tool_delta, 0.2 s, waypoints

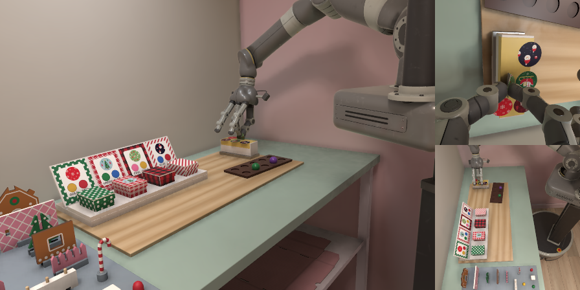R 77 273 1312, -17 97 -19, -63 -25 -73, 0, tips 0 -11 175, 30 100 174, 0 9 178, -30 105 172. Base. Camera 371, -1 24 97, 100 5 0

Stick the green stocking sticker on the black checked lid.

R500501507519501500501t500504499i500500500m500492497r500499501 B500500500
